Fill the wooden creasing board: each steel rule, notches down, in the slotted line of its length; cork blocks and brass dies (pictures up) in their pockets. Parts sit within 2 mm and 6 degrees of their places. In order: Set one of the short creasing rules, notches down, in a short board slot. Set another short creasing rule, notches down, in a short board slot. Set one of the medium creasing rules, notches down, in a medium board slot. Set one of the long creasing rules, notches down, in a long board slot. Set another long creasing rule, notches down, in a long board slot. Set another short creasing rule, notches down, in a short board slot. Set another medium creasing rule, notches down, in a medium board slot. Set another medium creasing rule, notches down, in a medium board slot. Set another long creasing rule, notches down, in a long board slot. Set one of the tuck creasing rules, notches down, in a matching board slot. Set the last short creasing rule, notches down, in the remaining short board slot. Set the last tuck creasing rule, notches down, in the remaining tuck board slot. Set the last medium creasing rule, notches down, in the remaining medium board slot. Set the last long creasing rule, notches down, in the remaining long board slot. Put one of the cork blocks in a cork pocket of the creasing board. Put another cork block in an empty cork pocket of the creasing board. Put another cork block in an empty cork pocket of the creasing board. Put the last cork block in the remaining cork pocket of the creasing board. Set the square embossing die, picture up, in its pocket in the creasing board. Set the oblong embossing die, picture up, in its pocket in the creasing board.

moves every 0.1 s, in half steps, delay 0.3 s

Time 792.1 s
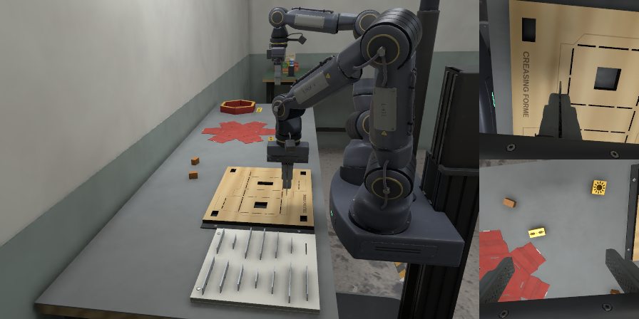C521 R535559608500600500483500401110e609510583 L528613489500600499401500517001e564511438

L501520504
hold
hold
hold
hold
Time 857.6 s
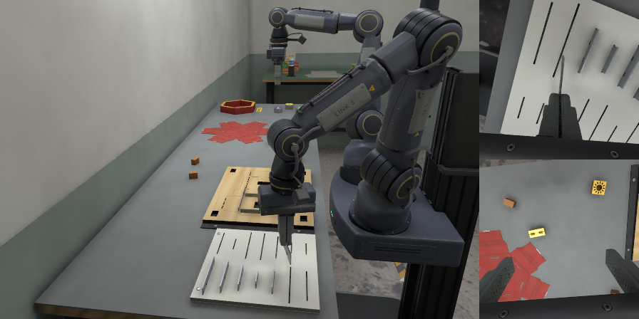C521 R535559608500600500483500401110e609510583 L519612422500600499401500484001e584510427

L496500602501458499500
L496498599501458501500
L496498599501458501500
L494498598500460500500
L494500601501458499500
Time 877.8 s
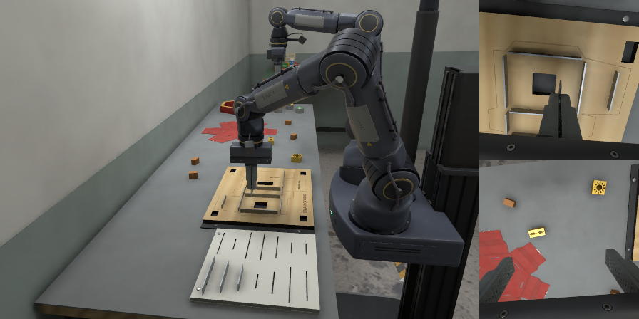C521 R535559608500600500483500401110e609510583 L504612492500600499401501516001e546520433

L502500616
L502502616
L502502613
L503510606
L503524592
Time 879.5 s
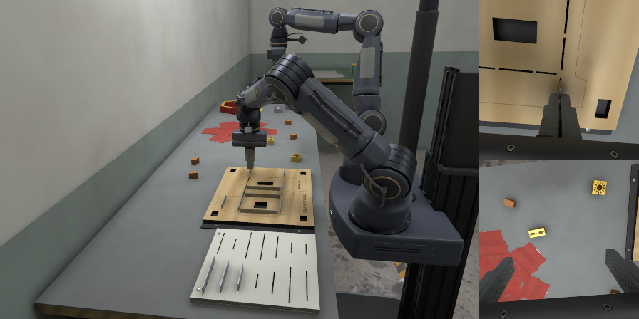C521 R535559608500600500483500401110e609510583 L504620539500600500401500516001e526534469

L501510499
L501512499
L501510499
L501510499
L501506499
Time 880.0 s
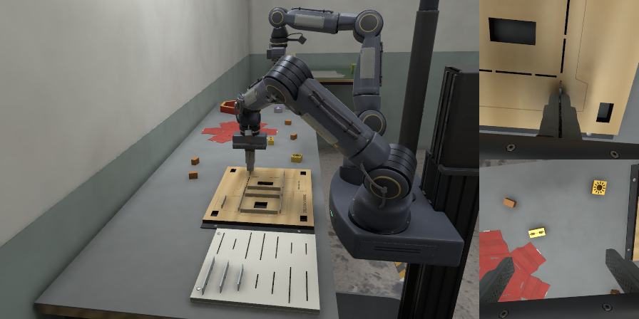C521 R535559608500600500483500401110e609510583 L504623539500600500401500516001e526535470

hold
hold
L500500497500500500513
hold
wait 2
L501500499
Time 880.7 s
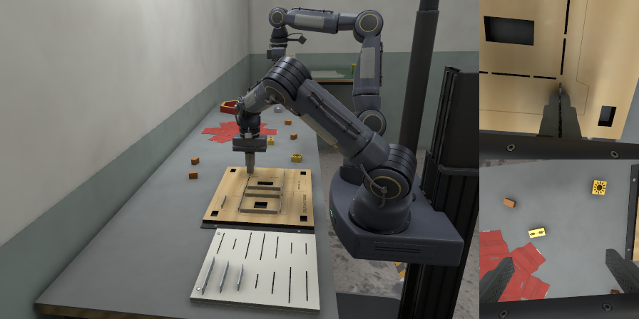C521 R535559608500600500483500401110e609510583 L504625539500600500401500516001e525535470

hold
L503492497
L503476497
L501460482
L498456448
L494462411
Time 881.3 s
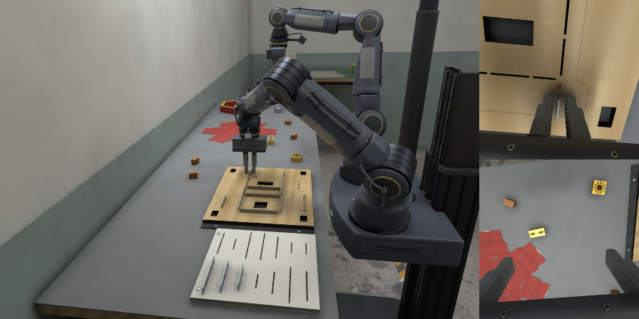C521 R535559608500600500483500401110e609510583 L504624539500600500401500516014e526534470

L494478391
L494490383
L494498386
L494498383
L494500386
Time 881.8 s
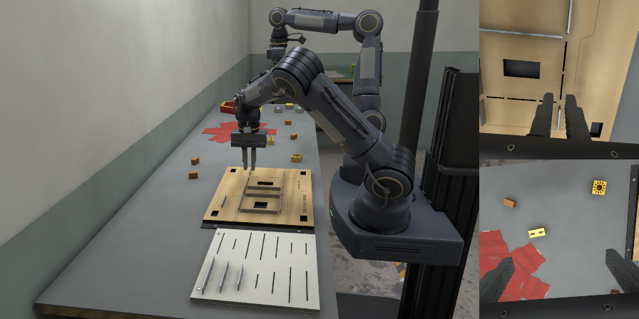C521 R535559608500600500483500401110e609510583 L503616521500600500401500516014e532527452

L495500381
L494500383e547488434
L494498386e549490441
L493498384e549488450
L494498386
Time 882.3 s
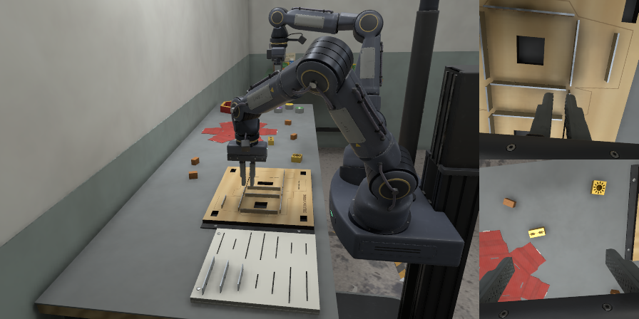C521 R535559608500600500483500401110e609510583 L501616491500600501401500516014e544522433

L494498383
L494500386
L494500383
L493500384
L493498384
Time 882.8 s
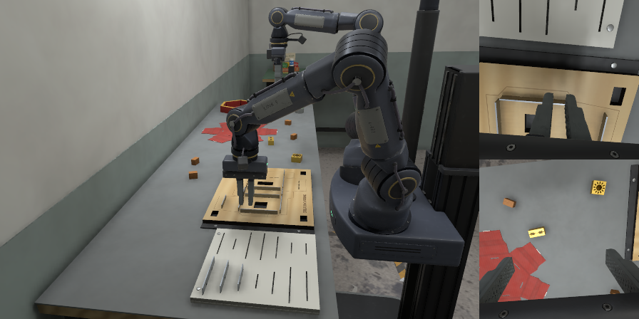C521 R535559608500600500483500401110e609510583 L499616462500600500401500516014e557519423

L494498386
L494498386
L494500386
L493502384
L494512397
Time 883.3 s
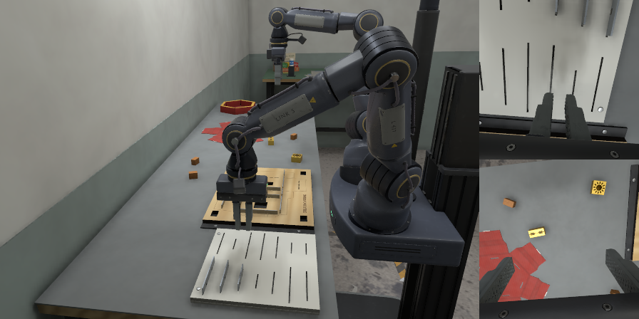C521 R535559608500600500483500401110e609510583 L497616432500600501401500516014e563518418

L497526417
L501536445
L500534475
L500524494
L501512501
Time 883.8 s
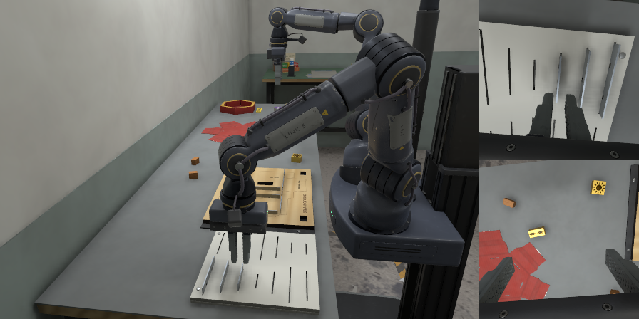C521 R535559608500600500483500401110e609510583 L495620406500600501401500516014e562522413

hold
hold
hold
L501498501500500500486
hold
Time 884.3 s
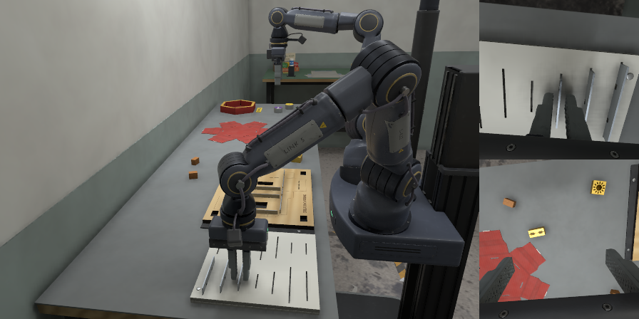C521 R535559608500600500483500401110e609510583 L495624404500600500401500516014e560523412

hold
hold
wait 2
L503490500
L503474500
L506456511
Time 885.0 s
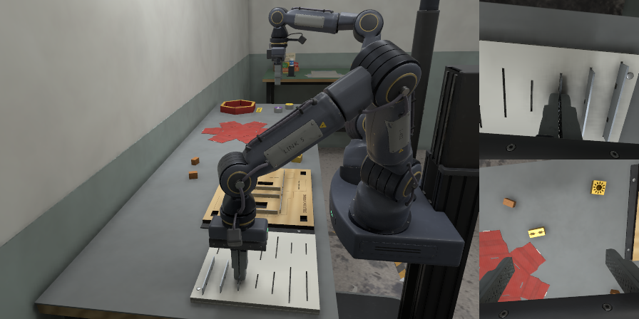C521 R535559608500600500483500401110e609510583 L494624405500600500401500516001e560523412

L515444534
L528448560
L540464586
L544484598
L547494607
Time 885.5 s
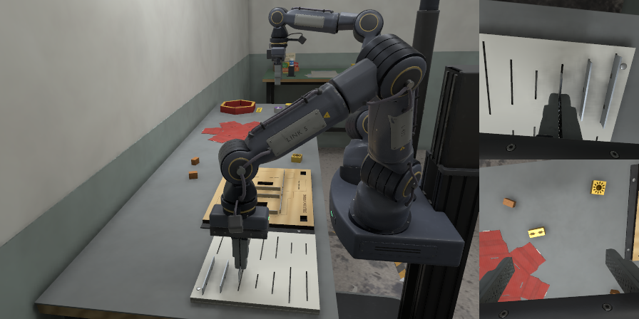C521 R535559608500600500483500401110e609510583 L496615409500600500401500516001e566518417

L548498605
L547500604
L547500601
L545498603
L547498604
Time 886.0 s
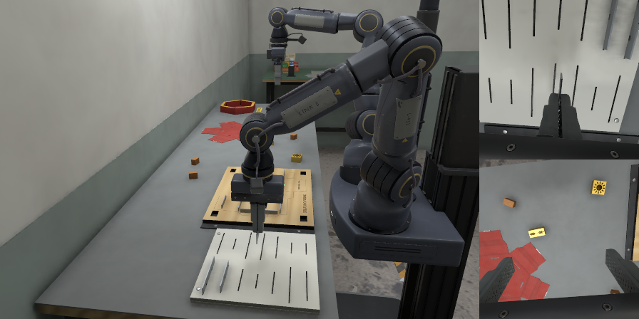C521 R535559608500600500483500401110e609510583 L508612435500600500401500516001e574513423

L548500605
L547500604
L545498603
L545498605e459510502
L547500604e445512505
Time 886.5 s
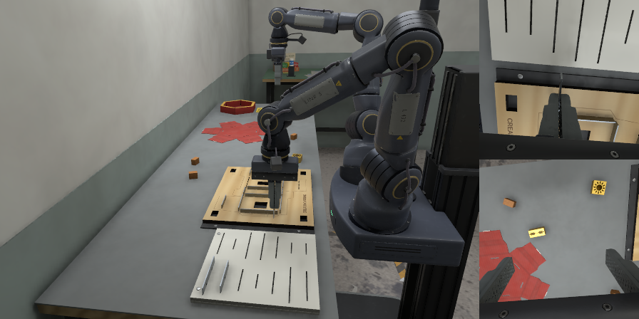C521 R535559608500600500483500401110e609510583 L519612461500600500401500516001e575512426

L547500604
L545498603
L545500605
L544504604
L544512595
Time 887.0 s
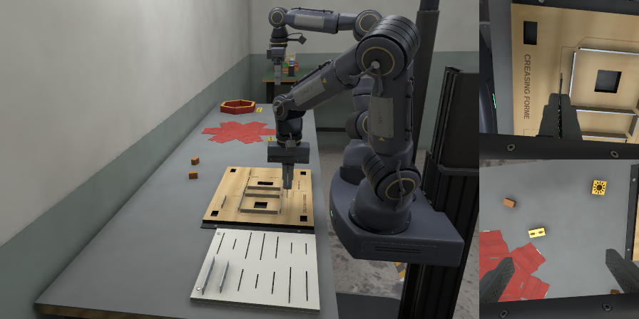C521 R535559608500600500483500401110e609510583 L532612491500600500401500516001e560515429

L537524577
L525532555
L512532525
L506522506
L503512497
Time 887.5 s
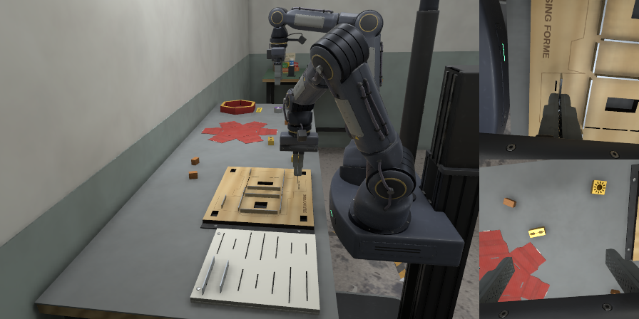C521 R535559608500600500483500401110e609510583 L542616512500600499401500516001e544518446

hold
hold
hold
hold
hold
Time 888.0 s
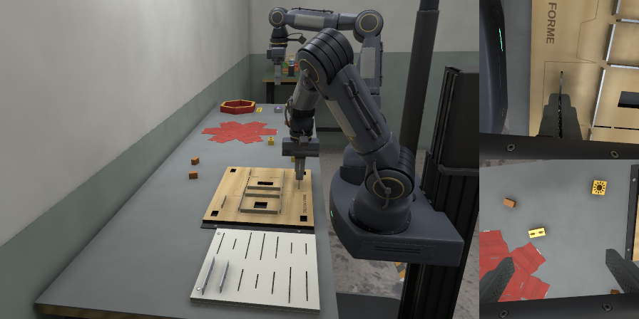C521 R535559608500600500483500401110e609510583 L542620514500600500401500516001e542519448

L500498497
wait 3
L503500500
L503502500
L503506500
L501508499
L501510499
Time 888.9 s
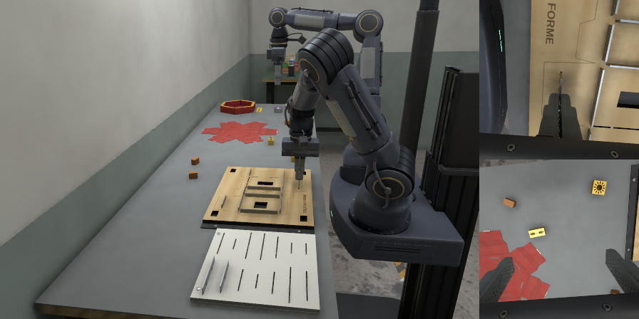C521 R535559608500600500483500401110e609510583 L542620514500600500401500516001e542519448

L501512499
L501512499
L501510499
L501510499
L501508499
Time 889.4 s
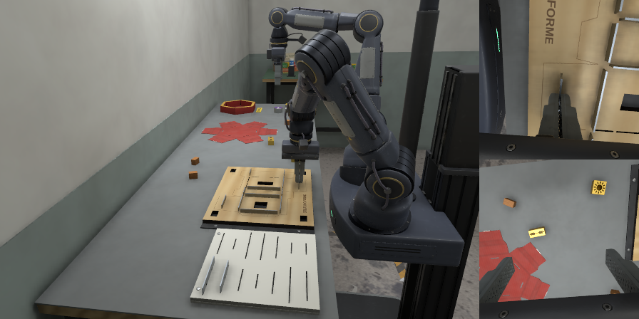C521 R535559608500600500483500401110e609510583 L542623514500600500401500516001e541520449

L501504499
hold
hold
L501498499
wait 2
L501500499
L501500499500500500513
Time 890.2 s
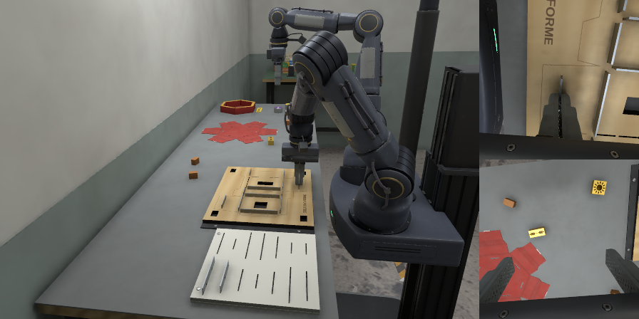C521 R535559608500600500483500401110e609510583 L542625514500600500401500516001e540521450

hold
hold
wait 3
L501492499
L501480499
L496466487
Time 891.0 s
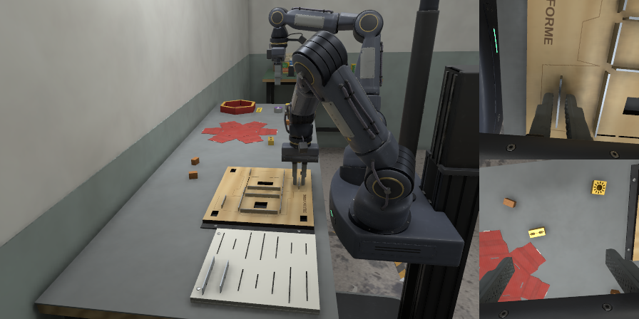C521 R535559608500600500483500401110e609510583 L542625514500600500401500516014e540521450

L481460456
L465464427
L455476406
L450490399
L449498398
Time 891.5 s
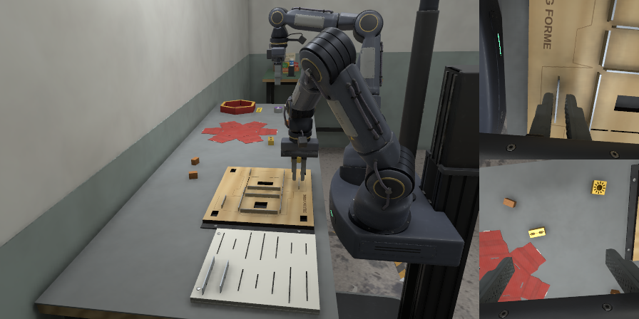C521 R535559608500600500483500401110e609510583 L539618509500600500401500516014e547517440

L449500398
L449498395
L449498398
L450500399
L449500398
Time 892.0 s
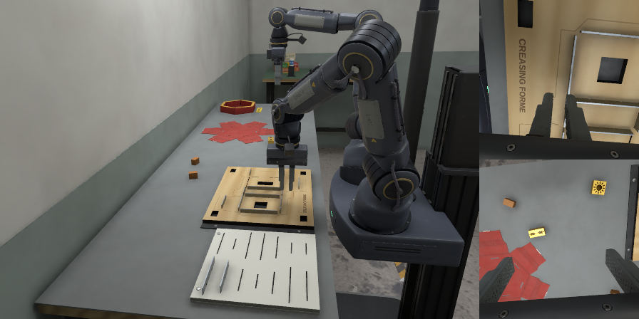C521 R535559608500600500483500401110e609510583 L526616483500600500401500516014e563515426

L450498399
L447498396
L450498399
L449500398
L450500399
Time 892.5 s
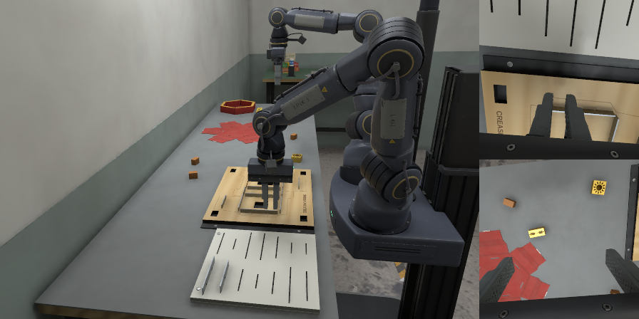C521 R535559608500600500483500401110e609510583 L513616457501600500401500516014e569515423

L449500398e481520473
L449498398e477522469
L450500399
L450502399
L453510405
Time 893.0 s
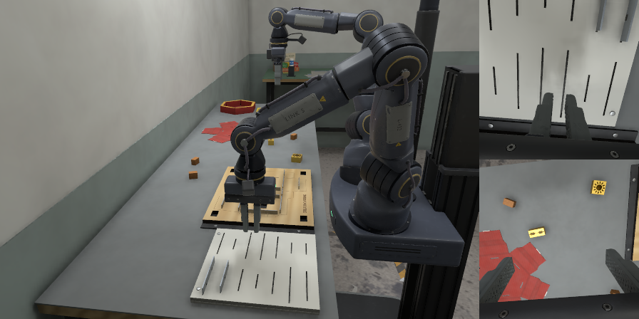C521 R535559608500600500483500401110e609510583 L497616428501600500401500516014e565519417

L465524427
L477534452
L488534478
L497526494
hold
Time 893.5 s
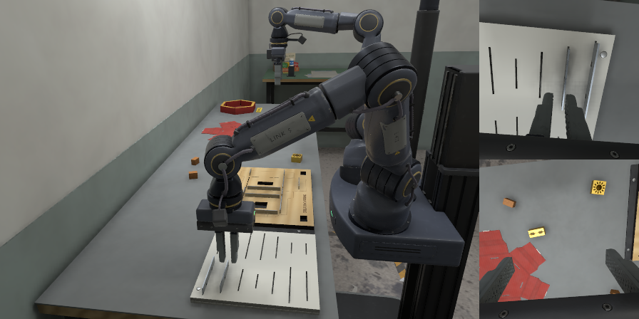C521 R535559608500600500483500401110e609510583 L487620408501600501401501516014e556526410

L503502503
hold
hold
hold
hold
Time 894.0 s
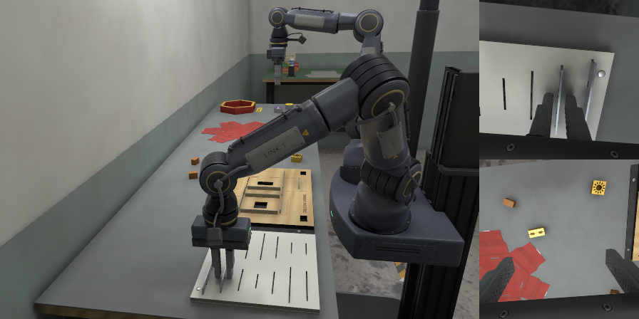C521 R535559608500600500483500401110e609510583 L486624406500600500401500516014e555528409

hold
L503498503
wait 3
L501498499501500501486
hold
L503498500500500500500
hold
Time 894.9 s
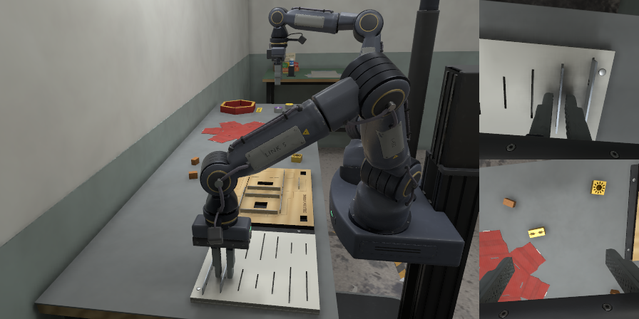C521 R535559608500600500483500401110e609510583 L486624406500600500401500516014e555528409

hold
hold
L501492501
L501474501
L503456511
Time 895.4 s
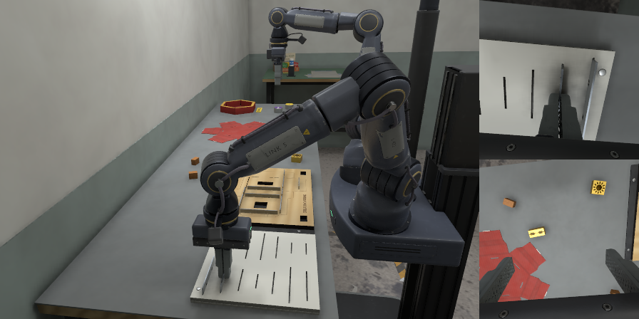C521 R535559608500600500483500401110e609510583 L486624406500600500401500516001e555528409

L506444540
L511448572
L514464600
L516484616
L517496623
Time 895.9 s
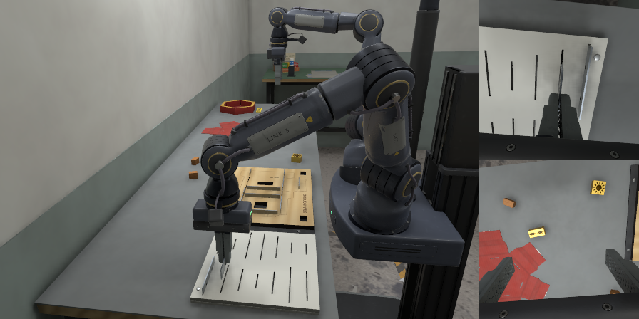C521 R535559608500600500483500401110e609510583 L487614414500600500401500516001e559523413

L517498617
L517498620
L516498621e476504516
L516500619
L517500617
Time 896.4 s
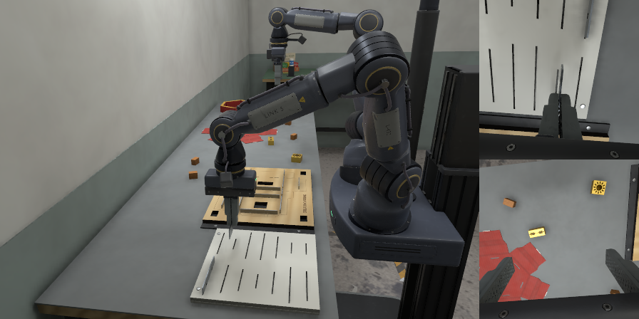C521 R535559608500600500483500401110e609510583 L491612444500600500401500516001e558520419

L517498620
L517498620
L517498617
L517498620
L516498619
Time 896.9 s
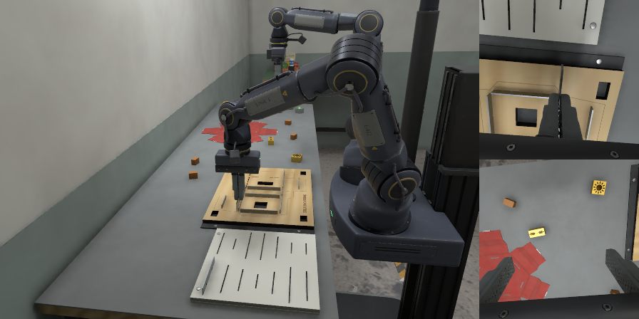C521 R535559608500600500483500401110e609510583 L495612475500600500401500516001e548521426

L516500619
L517502617
L516508610
L514522597
L511532569e464526551
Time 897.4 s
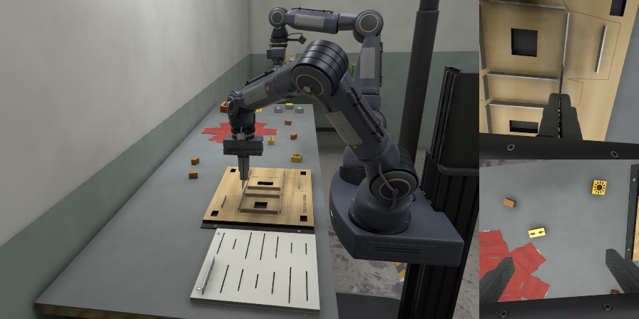C521 R535559608500600500483500401110e609510583 L499613506500600500401500516001e536525442

L506532537
L502524510
L500514497
L501504496
hold
